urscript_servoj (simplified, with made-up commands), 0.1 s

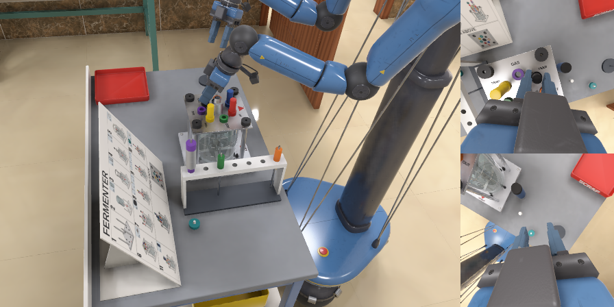R joints 25 2 112 23 -101 -57, 474 -302 228, 33 27 -90, 64 -77 0, 40. L joints -28 17 89 -1 -81 0, 568 -38 211, 38 -19 -91, -46 -89 -1, 24. Torso joints 834. Base. Camera 778 896 959, -21 -66 -72, -97 24 7
right: servoj([0.4298, 0.0296, 1.9545, 0.4029, -1.7671, -1.0016])
right: rq_move(146)
left: servoj([-0.4829, 0.2927, 1.5600, -0.0097, -1.4167, 0.0078])
left: rq_move(189)
set_torso([0.834])
set_base([0.000, 0.000, 0.0000])

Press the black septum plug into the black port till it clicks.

left: servoj([-0.4846, 0.2928, 1.5579, -0.0126, -1.4162, 0.0091])
left: rq_move(167)
set_base([0.000, 0.000, -0.0002])
